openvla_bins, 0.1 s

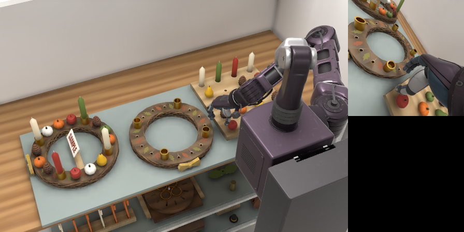R 155 12 1529, 1 69 72, -80 -42 42, 42, tips 13 12 104, 20 67 106, 6 67 105, -9 34 56, -18 33 50. Base. Camera 2074, -1 -69 -72

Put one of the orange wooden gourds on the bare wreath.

146 123 133 128 128 128 133 128 128 128 128 128 128 128 128 128 128 128 128 128 128 128 128 128 128
